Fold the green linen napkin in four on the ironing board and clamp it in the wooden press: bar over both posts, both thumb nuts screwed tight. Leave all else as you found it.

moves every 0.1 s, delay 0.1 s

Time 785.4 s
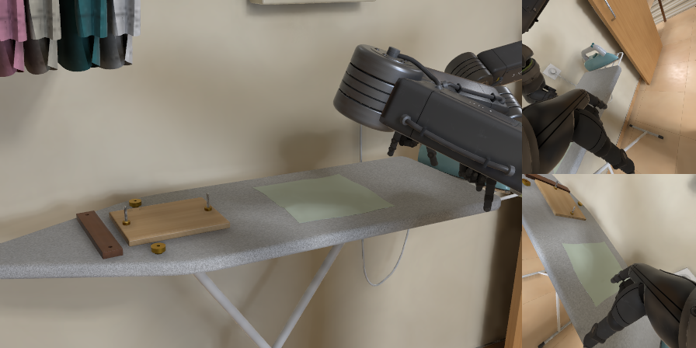C519 R575597564500600500425500566061t513489603i513589604m505537562r491533556l482533550e664542573 L602604521499600501479501402061t513511603i513411604m505464563r492466556l482468550e536540458

L516504495499505499500
hold
hold
hold
hold
hold
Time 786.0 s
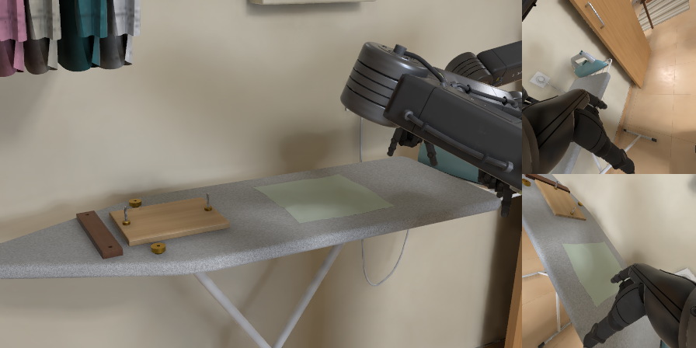C519 R575597564500600500425500566061t513489603i513589604m505537562r491533556l482533550e664542573 L606605520500600500474500403061t513511603i513411604m505464563r492466556l482468550e538540460

L500499498
L500499497
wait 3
L501499499
R500500497498501501500
R499501492494503502500
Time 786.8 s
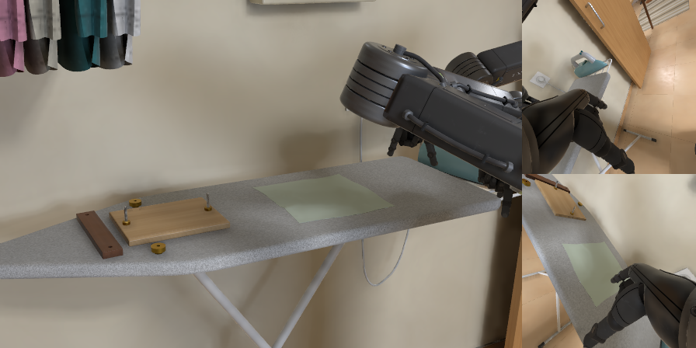C519 R575597564500600500425500567061t513489603i513589604m505537562r491533556l482533550e664542573 L606605520500600500474500403061t513511603i513411604m505464563r492466556l482468550e538540460

R497503484486506504500e499500500
R495503475476510507500e501500500
R493502466465515510500e503501500
R490497459454522511500e505502501
R486489454444529512500e506502501
